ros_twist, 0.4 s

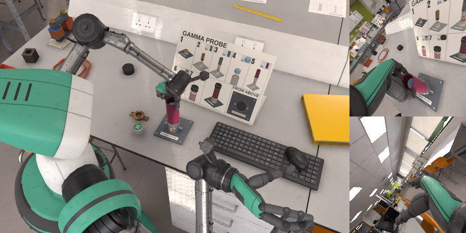R 391 -454 438, 83 -54 17, -56 -82 10, 96, tips 15 -12 123, 21 106 124, 4 106 125, -13 107 122, -28 104 102. L 449 109 173, 1 -1 -100, -16 -99 1, 31, tips 16 -14 124, 15 -76 126, 6 -44 74, -10 -40 66, -22 -39 60. Base. Camera 52 -539 1019, 33 53 -78, 83 -56 -4

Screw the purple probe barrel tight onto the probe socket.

right_twist: {linear: {x: 0.000, y: 0.000, z: 0.000}, angular: {x: 0.00, y: 0.00, z: 0.00}}
right_gripper: {position: 0.096}
right_thumb: {thumb_x: 0.000, thumb_y: 0.000, thumb_z: 0.000}
right_index: {index_x: 0.000, index_y: 0.000, index_z: 0.000}
right_middle: {middle_x: 0.000, middle_y: 0.000, middle_z: 0.000}
right_ring: {ring_x: 0.000, ring_y: 0.000, ring_z: 0.000}
right_little: {little_x: 0.000, little_y: 0.000, little_z: 0.000}
left_twist: {linear: {x: 0.001, y: -0.002, z: 0.001}, angular: {x: 0.02, y: -0.02, z: -1.94}}
left_gripper: {position: 0.014}
left_thumb: {thumb_x: 0.003, thumb_y: -0.053, thumb_z: -0.011}
left_index: {index_x: 0.007, index_y: 0.050, index_z: -0.013}
left_middle: {middle_x: 0.001, middle_y: 0.000, middle_z: -0.014}
left_ring: {ring_x: 0.000, ring_y: 0.000, ring_z: -0.013}
left_little: {little_x: 0.003, little_y: -0.003, little_z: -0.009}
cmd_vel: {linear: {x: 0.000, y: 0.000}, angular: {z: 0.000}}
